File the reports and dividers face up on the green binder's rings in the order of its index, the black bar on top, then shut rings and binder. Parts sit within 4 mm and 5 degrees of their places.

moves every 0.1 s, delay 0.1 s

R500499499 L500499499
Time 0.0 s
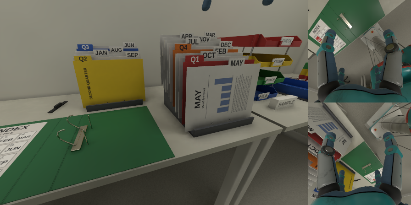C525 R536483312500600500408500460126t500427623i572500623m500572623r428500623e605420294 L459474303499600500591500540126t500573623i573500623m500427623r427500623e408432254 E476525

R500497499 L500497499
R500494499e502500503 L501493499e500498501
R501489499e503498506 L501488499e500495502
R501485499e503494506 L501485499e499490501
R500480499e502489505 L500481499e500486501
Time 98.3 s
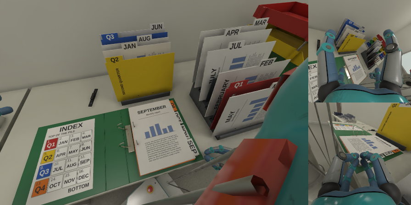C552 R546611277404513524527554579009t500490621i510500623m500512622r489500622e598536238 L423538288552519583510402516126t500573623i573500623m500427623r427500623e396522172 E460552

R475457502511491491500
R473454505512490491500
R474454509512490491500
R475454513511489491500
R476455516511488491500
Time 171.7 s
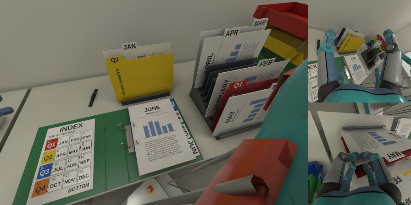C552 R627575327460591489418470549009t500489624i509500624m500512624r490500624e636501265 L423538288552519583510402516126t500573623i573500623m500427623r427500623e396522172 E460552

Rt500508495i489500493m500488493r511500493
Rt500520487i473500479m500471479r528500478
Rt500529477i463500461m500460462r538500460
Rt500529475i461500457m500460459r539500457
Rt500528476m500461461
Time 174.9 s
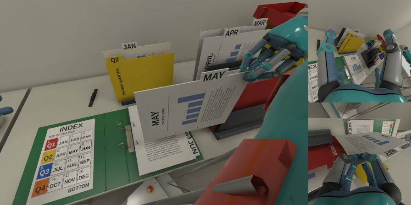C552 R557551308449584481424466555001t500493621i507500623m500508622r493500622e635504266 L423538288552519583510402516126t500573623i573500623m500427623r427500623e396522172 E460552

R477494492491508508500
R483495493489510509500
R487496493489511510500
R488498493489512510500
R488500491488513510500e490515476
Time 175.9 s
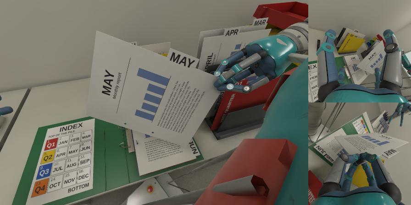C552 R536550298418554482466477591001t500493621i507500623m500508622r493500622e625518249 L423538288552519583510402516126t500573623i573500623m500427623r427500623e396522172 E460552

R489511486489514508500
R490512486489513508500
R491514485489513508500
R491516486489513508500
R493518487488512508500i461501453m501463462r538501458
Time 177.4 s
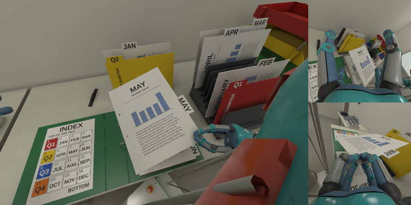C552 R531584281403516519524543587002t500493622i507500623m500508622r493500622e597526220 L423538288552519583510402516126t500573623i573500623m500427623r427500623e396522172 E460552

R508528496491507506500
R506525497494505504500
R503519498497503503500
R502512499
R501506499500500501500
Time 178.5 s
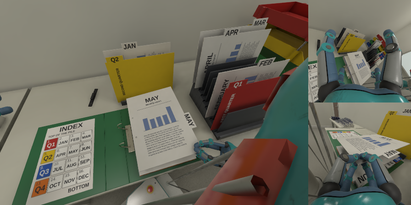C552 R535602280405510529529558576002t500493622i507500623m500508622r493500622e590534227 L423538288552519583511402516126t500573623i573500623m500427623r427500623e396522172 E460552

R499501499
R499502500500499499500
R499503500i461501451m501463463r538501458
R499504500
hold
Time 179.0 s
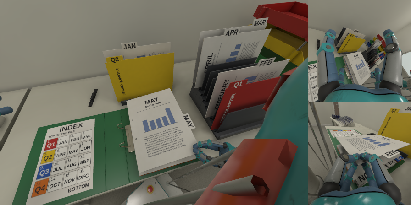C552 R534604280405511528529558576002t500493622i507500623m500508622r493500622e589534228 L423538288552519583510402516126t500573623i573500623m500427623r427500623e396522172 E460552

R500500500
R500500499
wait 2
Rt501525481i460501450m501463463r538501458
hold
R501499500
R501500500
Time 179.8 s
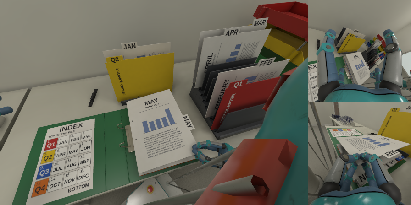C552 R534605280405511528529558576002t500493622i507500623m500508622r493500622e589535228 L423538288552519583510402516126t500573623i573500623m500427623r427500623e396522172 E460552

R500501500501500501500
R500501499
R500502499t501525481i460501450m501463463r538501458
R500503500t501525481i460501450m501463463r538501458
R500505500t501525481i460501450m501463463r538501458
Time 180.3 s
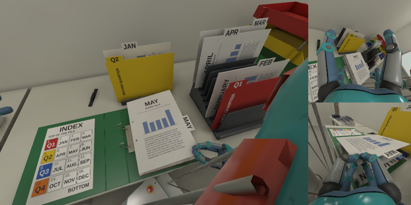C552 R534606279405511528529558576002t500493622i507500623m500508622r493500622e589536229 L423538288552519583510402516126t500573623i573500623m500427623r427500623e396522172 E460552

R500506500t501525481i460501449m501463463r538501458
R500508500t501525481i460501449m501463463r538501458
R500509500t501525481i460501449m501463463r538501458
R500509500500500501500t501524481i460501449m501463463r538501458
R500507500t501524481i460501449m501463463r538501458
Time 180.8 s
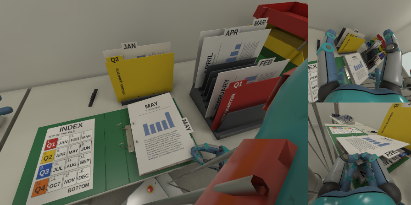C552 R534611280405511528529558576002t500493622i507500623m500508622r493500622e586539235 L423538288552519583510402516126t500573623i573500623m500427623r427500623e396522172 E460552

R500504500t501524481i460501449m501463463r538501458
Rt501524481i460501449m501463463r538501458
Rt501524481i460501449m501463463r538501458
Rt501524482i460501449m501463464r538501458
Rt501519487i465501464m501469475r532501471
Rt500507496i485501490m501488493r513501492
Rt500499500i501500500m500501500r499500500
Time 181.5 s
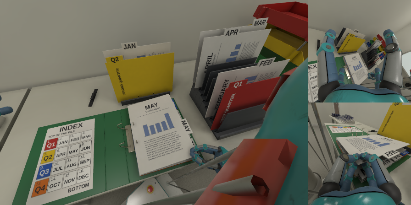C552 R535613280405511528529558576002t500493622i507500623m500508622r493500622e586540236 L423538288552519583510402516126t500573623i573500623m500427623r427500623e396522172 E460552

Rt500498500i502500500m500502500r498500500
Rt500497500i503500500m500503500r497500500
Ri502500499
hold
Rt500499499m500501499
Ri501500500r499500499
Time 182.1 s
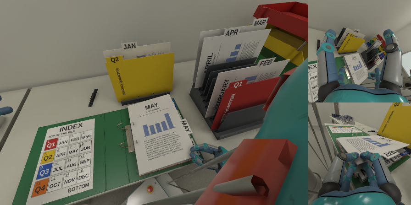C552 R535613280405510528529558576010t500489622i510500622m500512623r489500623e586540237 L423538288552519583510402516126t500573623i573500623m500427623r427500623e396522172 E460552

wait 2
Rt500501500
hold
R501499500r501500500
R504499498m500499500
R507499497
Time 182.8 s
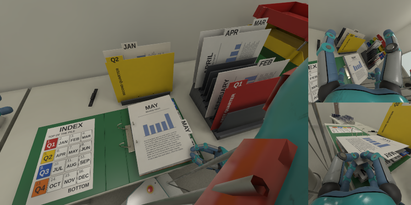C552 R535613280405510528528558576011t500489622i511500623m500513622r489500622e586540237 L423538288552519583510402516126t500573623i573500623m500427623r427500623e396522172 E460552

R513499494
R519498492500500499500t500499500i501500500r499500500
R524493492501498499500
R527488494503496499500t500497501i504500501m500501500r496500501
R529480498505494498500t500497501i504500500m500502500
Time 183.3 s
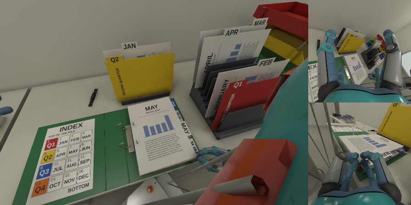C552 R542612277404511527528557577011t500488622i511500623m500513622r488500622e590538235 L423538288552519583510402516126t500573623i573500623m500427623r427500623e396522172 E460552

R529472503508491497500t500496501i504500500m500503500r496500500
R529465506510489496500i503500500m500503501r497500500
R529461509511488496500
R529458510512487496500
R529458511512487496500
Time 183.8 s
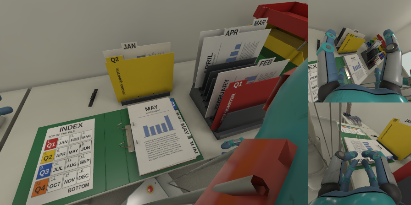C552 R560595278402515510515542590018t500484623i516500623m500516623r484500623e608526230 L423538288552519583510402516126t500573623i573500623m500427623r427500623e396522172 E460552

R529458512512487496500
R528459514513488496500e530476507
R528459516513488496500
R528459518513489496500
R527461520513489496500
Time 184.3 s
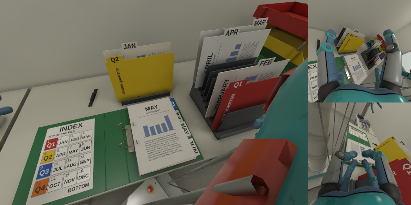C552 R575572285403523491495519598019t500484623i516500623m500516623r483500623e623513234 L423538288552519583510402516126t500573623i573500623m500427623r427500623e396522172 E460552

R526464523513489495500
R526466527513490494500
R525467529513490494500
R524469531513490494500
R524471534513490493500
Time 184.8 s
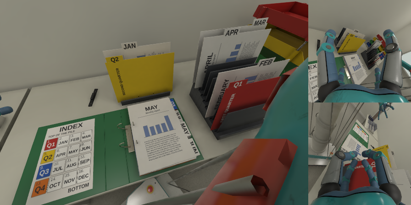C552 R589554299409537479476496597019t500484623i516500623m500516623r483500623e634503245 L423538288552519583510402516126t500573623i573500623m500427623r427500623e396522172 E460552

R523474537513491492500
R522476539513491492500
R520479540513491492500
R519482542513492492500
R518484543513492492500e503488538
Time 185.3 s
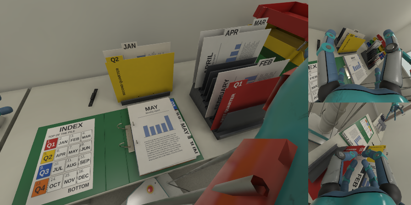C552 R601543318419554476460480589019t500484623i516500623m500516623r483500623e638497259 L423538288552519583510402516126t500573623i573500623m500427623r427500623e396522172 E460552

R518486544513492491500e501487539
R517489545513492491500e499486540
R515491546513492491500e496489540
R513493546512492491500
R512494546513492490500
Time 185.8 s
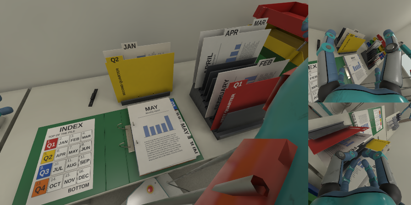C552 R611537342433571479442467575019t500484623i516500623m500516623r483500623e638490281 L423538288552519583510402516126t500573623i573500623m500427623r427500623e396522172 E460552

R511497546513492490500
R510499544513492491500
R508502543512492491500
R506504539511493491500
R504506531510494493500
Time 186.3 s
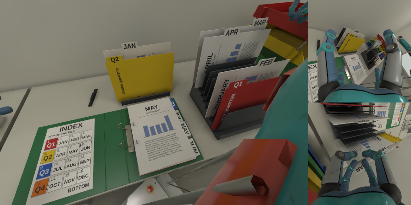C552 R617536369451586489425464555019t500484623i516500623m500516623r483500623e629486305 L423538288552519583511402516126t500573623i573500623m500427623r427500623e396522172 E460552

R501507522508495495500
R499507512505497496500
R498506505
R499503501
hold
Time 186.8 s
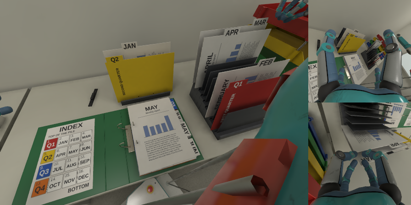C552 R618539378458591495419465546019t500484623i516500623m500516623r483500623e626487309 L423538288552519583510402516126t500573623i573500623m500427623r427500623e396522172 E460552

hold
R499503500
R496507501
R494513501501500500500
R492517501
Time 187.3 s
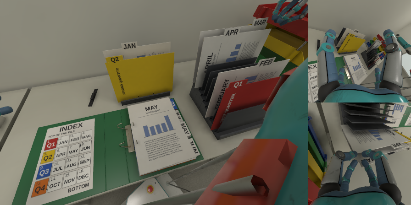C552 R616543379458591496419464546019t500484623i516500623m500516623r483500623e625489309 L423538288552519583510402516126t500573623i573500623m500427623r427500623e396522172 E460552

R492518501
R494516501501500501500
R497513498
R498510497
R499507498
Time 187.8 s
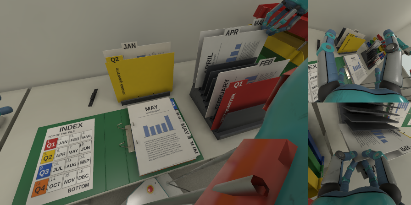C552 R614552379457590497419463546019t500484623i516500623m500516623r484500623e624494309 L423538288552519583510402516126t500573623i573500623m500427623r427500623e396522172 E460552

R500504499
R500501499r500500501
R500500499
hold
Rt500503500i496500500m500496500r504500500
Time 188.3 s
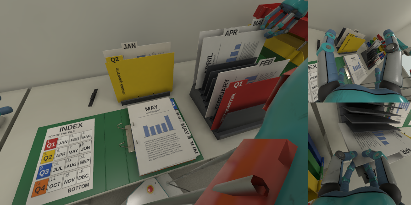C552 R613553378457590497419463546019t500484623i516500623m500516623r483500624e624495309 L423538288552519583510402516126t500573623i573500623m500427623r427500623e396522172 E460552

Rt500504500m500495500r506500500
Rt500504500i495500500m500494499
Rt500504500i495500500m500494499r506500499
Rt500499500i495500500m500499499r506500499
Rt500499500i495500500r506500500
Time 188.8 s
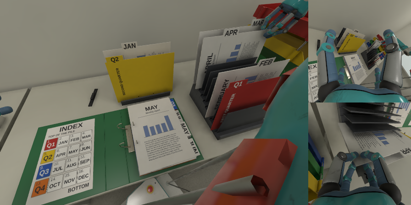C552 R613553378457590497419463546012t500487623i511500623m500513624r490500623e624495309 L423538288552519583510402516126t500573623i573500623m500427623r427500623e396522172 E460552

Ri495500500r505500500
Rt500502499i498500499m500497499r502500499
Rt500514493i482500488m500480489r519500487
Rt500525483i468500471m500466473r533500470
Rt500529476i461500457m500460460r539500456
Rt500527477
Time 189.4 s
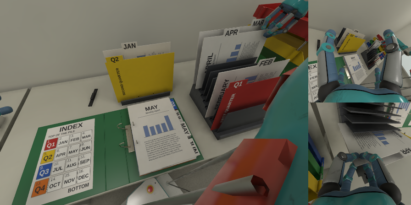C552 R613553378457590497419463546006t500490621i508500623m500510622r493500623e624495309 L423538288552519583510402516126t500573623i573500623m500427623r427500623e396522172 E460552

Rt500526479m500462462
Rt500525480i462500459
hold
R500500502
R500498502
R500494502
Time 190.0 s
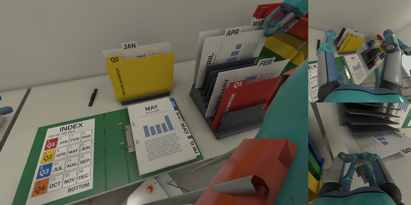C552 R614553378457590495419464546004t500491621i508500623m500509622r493500623e623495310 L423538288552519583510402516126t500573623i573500623m500427623r427500623e396522172 E460552

R500488502501501501500
R500482502500501503500
R498478502498501505500
R495476501496501507500t500523481i462500458r538500458
R488479498494501507500
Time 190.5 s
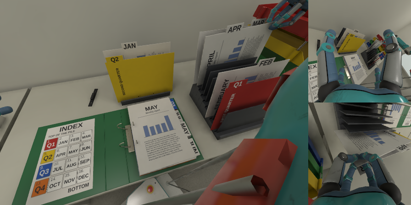C552 R613544378453588491421462548003t500493620i507500622m500509622r493500622e623491311 L423538288552519583510402516126t500573623i573500623m500427623r427500623e396522172 E460552

R481484495494501506500e500495502
R473489492495501504500
R467493490496501502500t500522483m500464463
R462496489497501501500
R458496488498500500500
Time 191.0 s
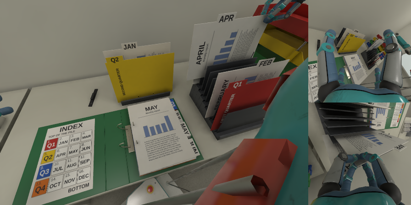C552 R597540373448584484423463553002t500493620i507500622m500508622r494500622e625491309 L423538288552519583511402516126t500573623i573500623m500427623r427500623e396522172 E460552

R455497486
R452498485
R450498484499501501500
R449499484
R448499485t500522484i462501456m500464464r537501458
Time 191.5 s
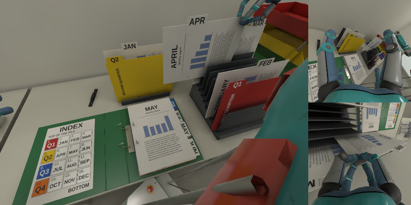C552 R573540366449584483423465553002t500493620i507500622m500508622r494500622e625495307 L423538288552519583510402516126t500573623i573500623m500427623r427500623e396522172 E460552

R448499484500500501500
R449498484
R451497483
R457496481498502502500e491507507
R466496478496505504500e496507500
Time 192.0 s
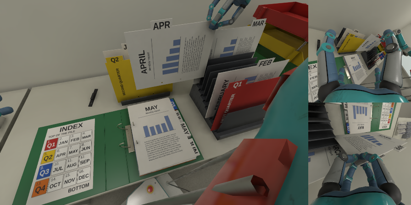C552 R543539356448584483424464555002t500493620i507500622m500508622r494500622e619500311 L423538288552519583510402516126t500573623i573500623m500427623r427500623e396522172 E460552

R477494474494508506500
R486493470492510508500
R493492467490512509500
R497493465489512509500t500521484i462501456r538501458
R499495463489512509500i462501456r538501458
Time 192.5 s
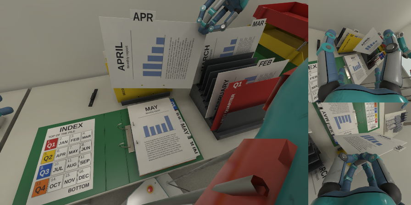C552 R535537340435573482441465573002t500493620i507500622m500508622r494500622e624505301 L423538288552519583510402516126t500573623i573500623m500427623r427500623e396522172 E460552

R499497463488512509500i462501456r538501457
R499500462488512509500
R498502462488512509500i462501455r538501457
R498505463487511508500i462501455r538501457
R497508463487511508500i462501455r538501457
